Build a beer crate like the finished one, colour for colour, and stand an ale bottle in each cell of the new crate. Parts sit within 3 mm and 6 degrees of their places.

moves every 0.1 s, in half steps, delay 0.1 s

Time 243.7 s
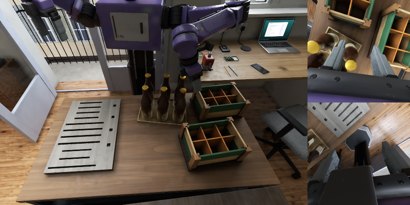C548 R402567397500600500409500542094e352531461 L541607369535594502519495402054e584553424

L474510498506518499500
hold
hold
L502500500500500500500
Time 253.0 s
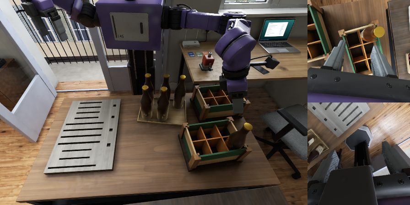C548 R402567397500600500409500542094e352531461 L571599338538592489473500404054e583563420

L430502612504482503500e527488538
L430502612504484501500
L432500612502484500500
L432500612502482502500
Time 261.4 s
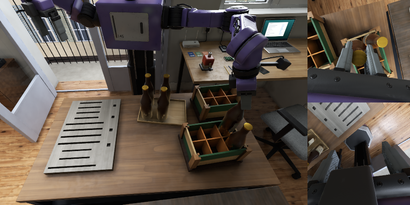C548 R402567397500600500409500542094e352531461 L581599337537592487465501406028e585560423

L498530502
L498552502
L498562502
L498564502
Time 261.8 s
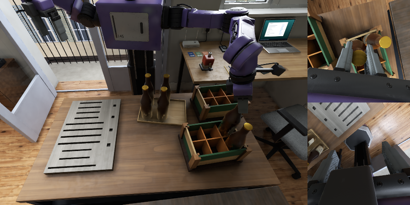C548 R402567397500600500409500542094e352531461 L580606336537592487465501406028e586562423

L498556502e504524501
L498538502
L498522502500500500516
hold
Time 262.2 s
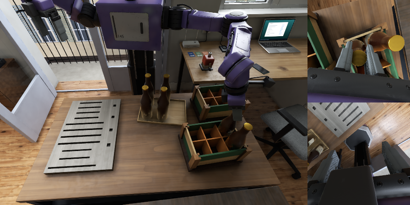C548 R402567397500600500409500542094e352531461 L580616336537592487465501406030e587566423

hold
hold
hold
hold
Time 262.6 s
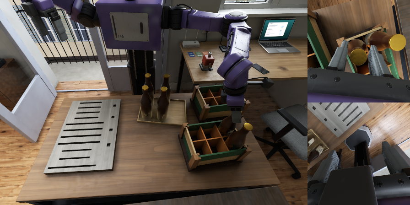C548 R402567397500600500409500542094e352531461 L580617336537592487465501406044e587566423

hold
L500480500
L500456502
L492424503500502500500
L481410509500502500510
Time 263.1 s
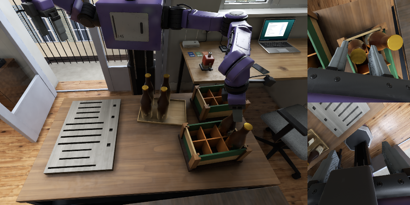C548 R402567397500600500409500542094e352531461 L580614337537592487465501406044e587565423

L450430526500504500500
L420466542500504500500e501484506
L398496551502506500500e501492504
L394508554502506500500e498494500
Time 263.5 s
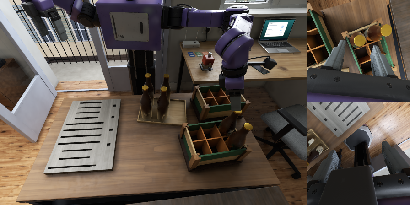C548 R402567397500600500409500542094e352531461 L572601341536592486463500407054e586560424

L392514554502506502500
L392516556502506502500
L390514556502508502500
L389514558502508500500
